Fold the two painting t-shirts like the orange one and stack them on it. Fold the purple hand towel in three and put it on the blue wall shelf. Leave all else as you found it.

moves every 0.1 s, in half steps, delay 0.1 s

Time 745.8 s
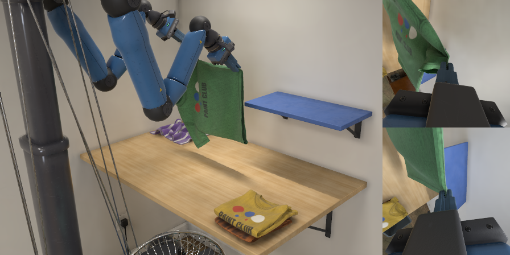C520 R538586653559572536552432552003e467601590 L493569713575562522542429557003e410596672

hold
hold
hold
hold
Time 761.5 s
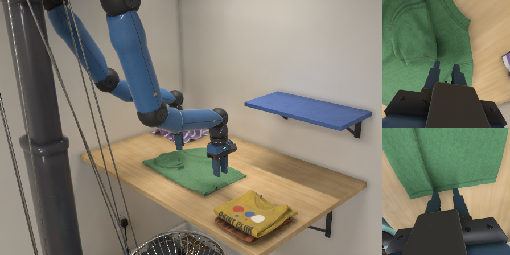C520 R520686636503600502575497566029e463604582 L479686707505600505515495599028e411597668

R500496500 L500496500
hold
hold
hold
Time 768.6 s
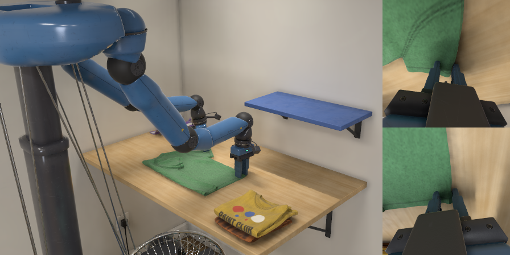C520 R542700656496600496575506566026e487636604 L509699726518598495498506600027e434623686

hold
R500504500500500500494 L500504500500500500494
hold
hold
hold
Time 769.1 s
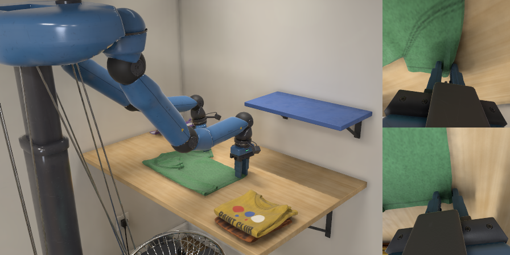C520 R542700656496600496575506566022e487636604 L509699726518598495498506600021e434623686

hold
hold
R502504500500500500494 L500504500500500500495
hold
L500504500500500500495
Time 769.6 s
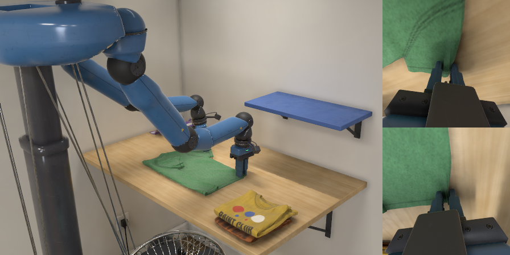C520 R542700656496600496575506566016e487636604 L509699726518598495498506600021e434623686

hold
hold
hold
R500504500500500500494 L500504502500500502494
hold
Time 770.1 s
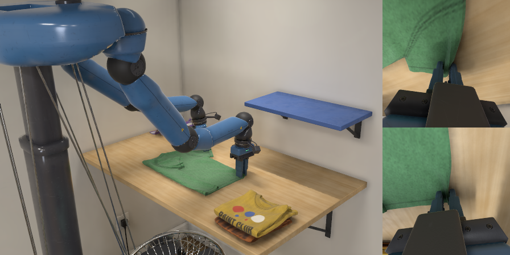C520 R542700656496600496575506566016e487636604 L509699726518598494498506600016e433623686

hold
hold
R500504502500500500497 L500504500500500500496
hold
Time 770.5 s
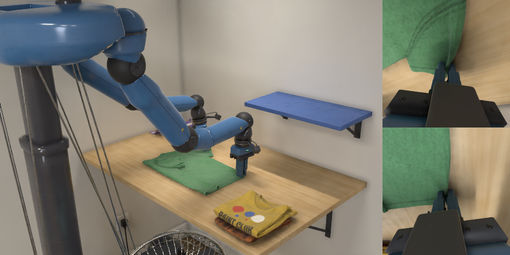C520 R542700656495600496575506566006e487636604 L509699726518598494498506600005e434622687

L500506500500500500503
L500506500500500500495
hold
hold
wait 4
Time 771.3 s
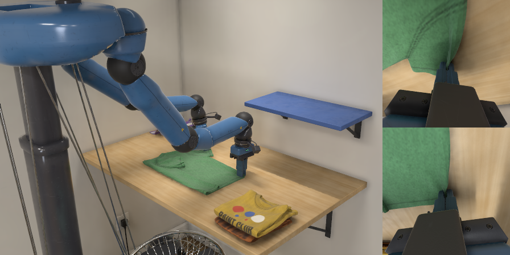C520 R542700656496600496575506566006e487636604 L509699726518598494498506600004e434622687

hold
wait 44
R500502500 L498498498502504500500
R498498498502500500500 L498490496504506498500
R498494498 L498482496504508498500
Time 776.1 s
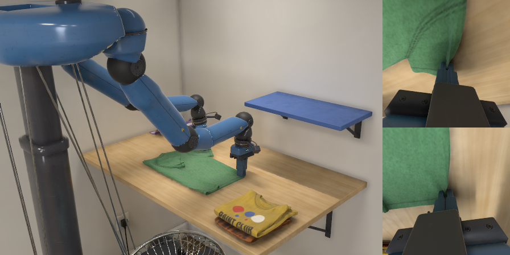C520 R542700656496600496575506566005e487636604 L509699726518598494499506600003e434623686

R496490496 L494478494504510500500
R496488496500500498495 L494474494506512500500
R496488496 L492474492506512498500
R496486498502500498500 L491474489506512498500
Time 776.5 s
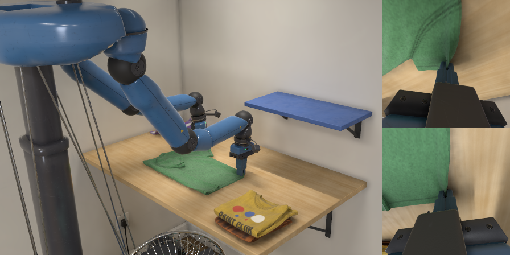C520 R542698655496600497575505566005e485638603 L508694724518598497507501600003e430628683

R494486496 L489474489506512498500
R494488496 L489472487506514498500
R494488494 L487472485506518500500
R492488494502500498500 L483472483508520500500
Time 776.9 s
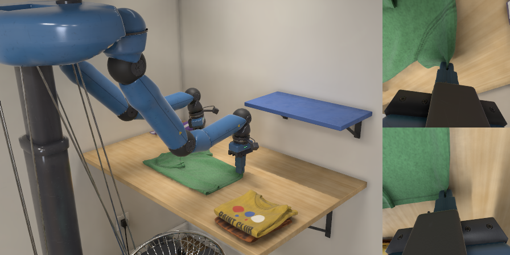C520 R541695655497600497575504566003e484639601 L505688722519598500517496598003e426633679

R492488494 L479470481508524500500
R491488491502500498500 L475472476508526502500
R491488491 L474472472508526502500
R491490491502500498500 L470474470508526502500
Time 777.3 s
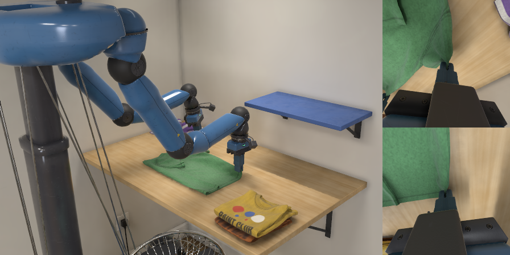C520 R539692653498600499575502566003e481641599 L501681717519598503535490593003e421638675

R489492491 L468478470510528503500
R487494487500500498500 L468482470510530503500
R487494487502500496500 L466486468510530503500
R485494487 L464488466508530502500
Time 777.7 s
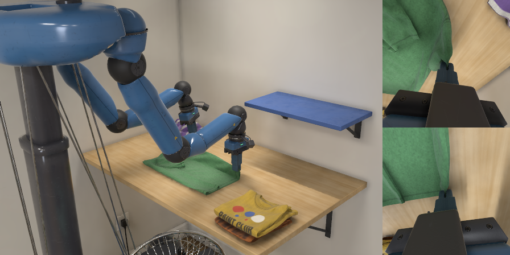C520 R536691651500600500575500566003e478644596 L494677710519598506554484583003e414643669

R483496485502500498500 L462490464508532502500
R481498485502500496500 L462494464510532503500
R483498485 L462498464510532503500
R485500487502500498500 L460502464508532504500
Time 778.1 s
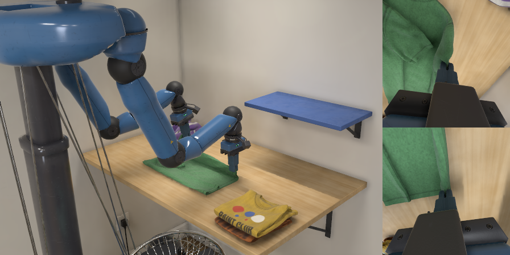C520 R533690648502600502575497566003e474646593 L487675703519598509570480568003e409646665

R485502487 L462508464504532506500
R485504487 L464514466504530506500
R487506489 L464520468504530506500
R489508489500500498500 L466522470504530504500
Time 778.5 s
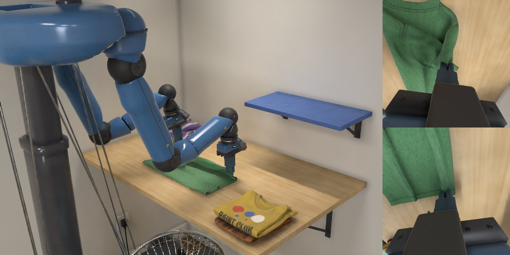C520 R529690645503600503575496566003e470648589 L477677695517598509587481546003e398650659

R489506489502500498500 L468522470504530504500
R489506491 L472522472502528506500
R491508491 L473522476500524508500
R491510491500500498500 L477524479498522508500
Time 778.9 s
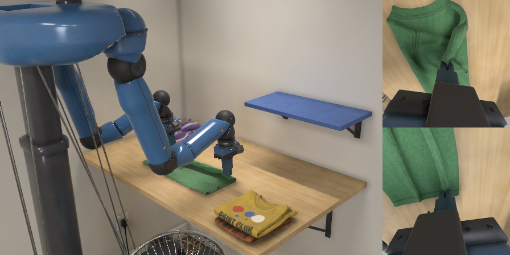C520 R527692642504600504575495566003e467649586 L471682688515599507595484526003e392652655

R492510494 L479524481498522508500
R492508494502500498500 L481524483500522506500
R494506494 L483524483500520506500
R494506494 L485522485498518506500
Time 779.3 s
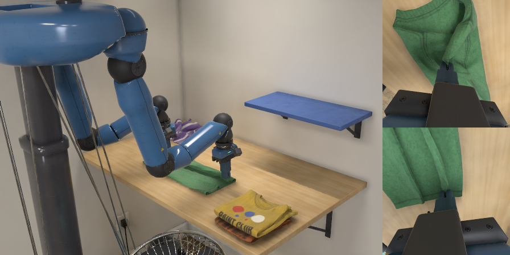C520 R525694641505600505575493566003e465650584 L466687684511599504599489510003e388652653

R494508496 L485520489498516504500
R496508498 L489518491498514504500
R496506498 L491516491498512502500
L492514494498510502500
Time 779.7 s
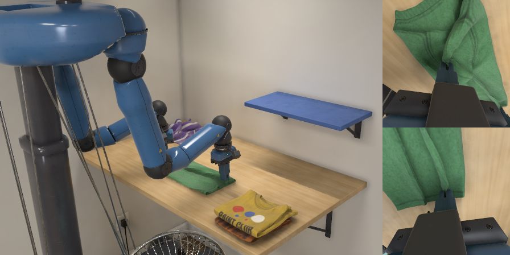C520 R524696640505600505575493566003e464651583 L463692682508600501600492498003e386653653

R498502498 L494512496498508502500
L496506498
hold
hold
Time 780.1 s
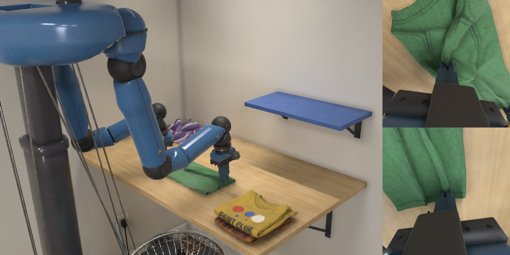C520 R524696640505600505575493566003e464651583 L462694681507600500600493494003e385653652

R498500498500500500510 L498500500500500500510
R496500498498500502509 L496502502500500500509
R496500496496500504500 L494502504
R496500496496500504516 L492502504500500502516
R496500496498500504500 L492502504
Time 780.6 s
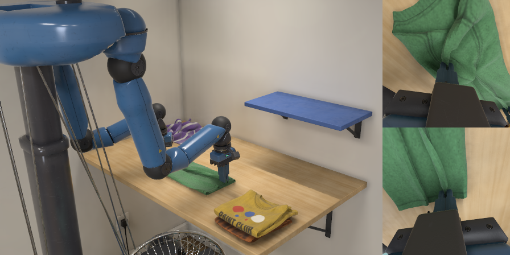C520 R523696639503600503575496566011e464651583 L462694681507600500600493494007e385653652

R494500496498500504511 L494502504500500502512
R494500498498500504500 L494500504
R496500498498500502500 L494500504
R492500494 L488500503
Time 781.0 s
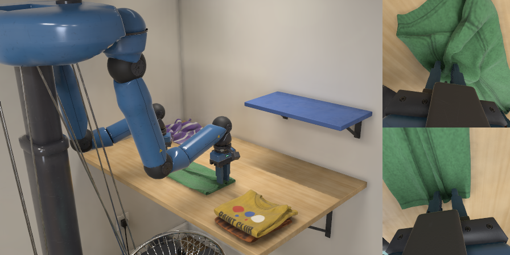C520 R522697638500600501575499566024e465650584 L460695682506600500600494494024e384653652

R487500487 L482502505
R483500485 L474502504
R479500483 L472498504500500500503
R477500481 L474488504502502500500
